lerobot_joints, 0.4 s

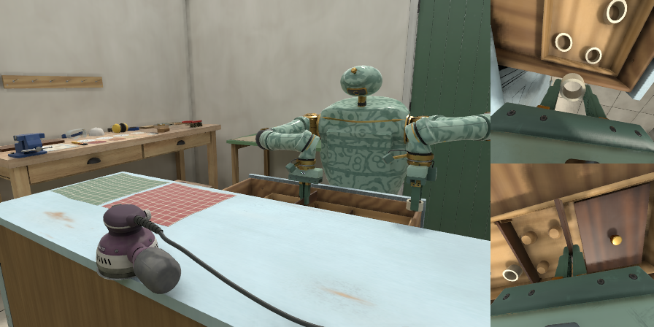R joints 100 19 -82 85 -138 116 27, 581 -69 88, 4 -1 -100, 0 -100 1, 5. L joints 120 48 -102 91 -116 108 -83, 584 286 142, 0 1 -100, -100 0 0, 42. Torso joints 174. Base. Camera 1622 386 486, -81 -55 -22, -56 83 -2
{"right_j1.pos": 100.2, "right_j2.pos": 19.2, "right_j3.pos": -82.2, "right_j4.pos": 85.2, "right_j5.pos": -137.5, "right_j6.pos": 115.8, "right_j7.pos": 26.7, "right_grip.pos": 4, "left_j1.pos": 120.5, "left_j2.pos": 47.8, "left_j3.pos": -101.8, "left_j4.pos": 90.5, "left_j5.pos": -115.7, "left_j6.pos": 107.7, "left_j7.pos": -82.7, "left_grip.pos": 38, "t1.pos": 174.3, "forward.pos": 0.0, "left.pos": 0.0, "turn_left.pos": 0.0}

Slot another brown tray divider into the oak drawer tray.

{"right_j1.pos": 99.3, "right_j2.pos": 20.3, "right_j3.pos": -82.2, "right_j4.pos": 88.0, "right_j5.pos": -139.1, "right_j6.pos": 114.4, "right_j7.pos": 28.8, "right_grip.pos": 0, "left_j1.pos": 120.5, "left_j2.pos": 47.8, "left_j3.pos": -101.8, "left_j4.pos": 90.6, "left_j5.pos": -115.7, "left_j6.pos": 107.8, "left_j7.pos": -82.6, "left_grip.pos": 29, "t1.pos": 174.3, "forward.pos": 0.1, "left.pos": 0.2, "turn_left.pos": 0.0}
